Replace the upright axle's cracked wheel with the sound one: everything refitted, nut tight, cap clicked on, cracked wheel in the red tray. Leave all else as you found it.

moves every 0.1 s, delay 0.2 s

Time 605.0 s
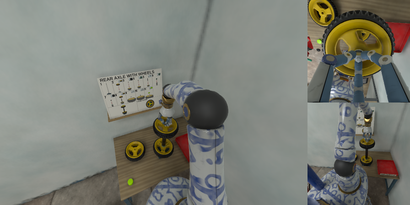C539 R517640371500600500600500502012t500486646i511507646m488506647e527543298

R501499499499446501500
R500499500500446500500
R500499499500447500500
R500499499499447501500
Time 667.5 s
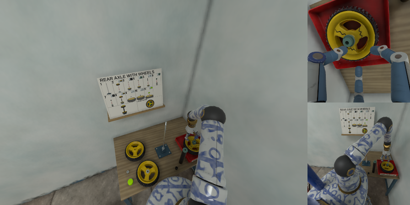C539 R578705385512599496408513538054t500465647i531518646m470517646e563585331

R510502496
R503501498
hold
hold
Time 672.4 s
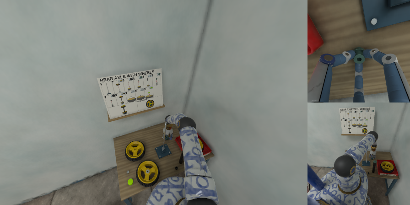C539 R529730402499600500408499538020t500483646i517509647m484509646e540614342

Rt500484501i513508501m486508501
Rt500490501
R500499500m495503500
R500495500m499501500
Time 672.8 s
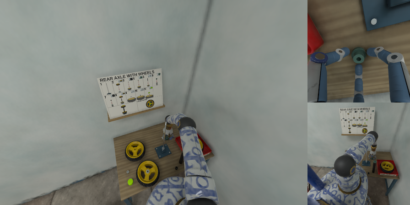C539 R529730402500600500408500538046t500468646i526515646m474515646e540614342

R500490500
R501483500
R502477499
R508475497
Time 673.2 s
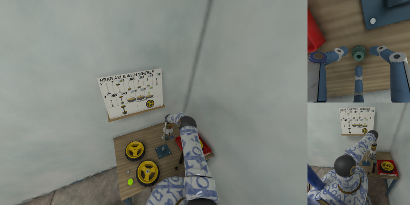C539 R529727402500600500408500538051t500466647i529517647m471517646e540612342

R516476494
R528474490
R537472487
R543474485
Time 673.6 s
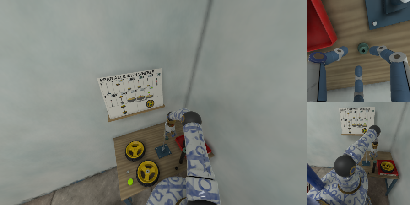C539 R534717400500600500408499538051t500466647i529517647m471517646e543602341

R546478484
R548487483
R550496482
R550503482
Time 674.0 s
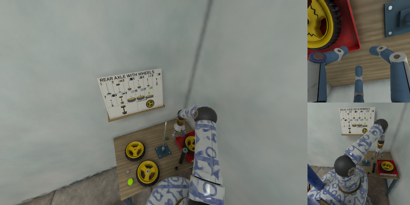C539 R550707395500600501408499538051t500466647i529517647m471517646e554589335

R550508483
R546511483
R541512485
R531510489
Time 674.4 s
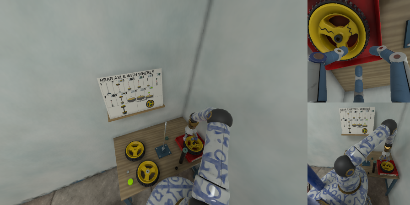C539 R574708386500600500408500538051t500466647i529517647m471517646e567588330

R520507493
R510503497
hold
hold
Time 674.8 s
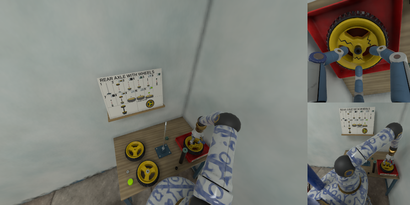C539 R586712382500600500408500538051t500466647i529517647m471517646e575591327

hold
R499508500t500506500i495497500m504497500
R498517500t500512500i490494500m509495500
R498519500t500513500i489494500m510494500
R499516500t500513500i489493500m510494500
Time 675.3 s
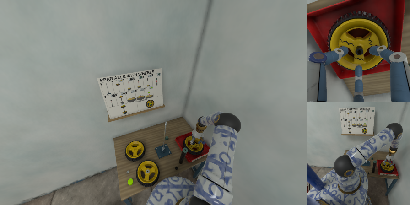C539 R587714382500600500408500538050t500467647i529517647m472516646e576592327

R500509500t500506500i495497500m509495500
R500504500t500505500i495497500m504498500
Rt500502499i498499499
Rt500506498i493496497m505497498
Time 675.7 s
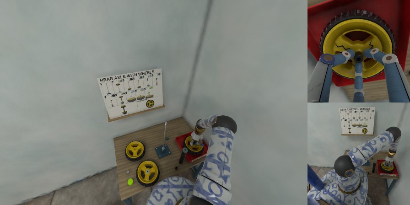C539 R586720382500600500408500538022t500482647i517510647m483510647e576597329

Rt500509496i489493494m510494495
Rt500507497i491494496m508495496
hold
Ri492496496
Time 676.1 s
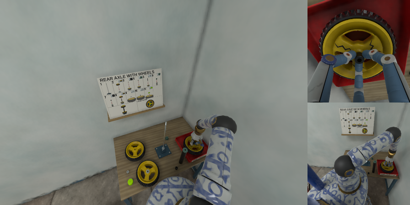C539 R586721382500600500408500538016t500485646i514508646m486508646e576597329

hold
Rm507497496
R500499500
R500495500i493495497m507497497
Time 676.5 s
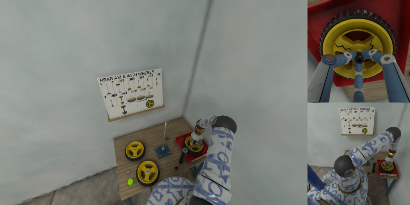C539 R586721382500600500408500538015t500485646i514508646m486508646e576597329

R499490500i492495496m508496496
R498481500t500507497i491494496
R494473500500501500500i491494495m509495496
R483466502
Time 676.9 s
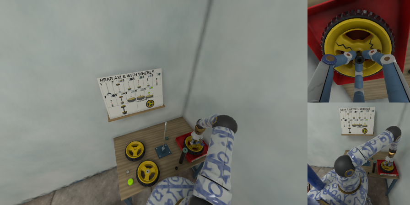C539 R586719382500600500408500538015t500486646i514508646m486508646e576596329

R471464504t500508496i490494494m510495495
R464464505t500509496i489494494m510494495
R461465505
R460465505m511494494
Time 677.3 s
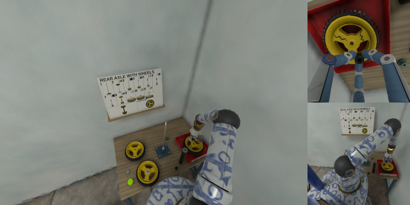C539 R579705383500600501408500539015t500486646i514508646m486508646e571584327

R459465505i489493494
R459466505
R460466505
R460465505
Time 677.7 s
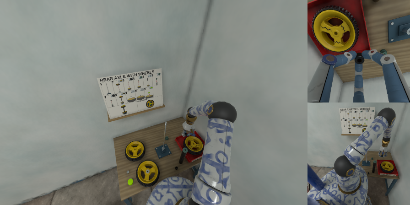C539 R561690385500600501408500539015t500486646i514508646m486508646e561572325

R460465505
R460466505
R461466505
R461466505t500508496i489494495m510495495
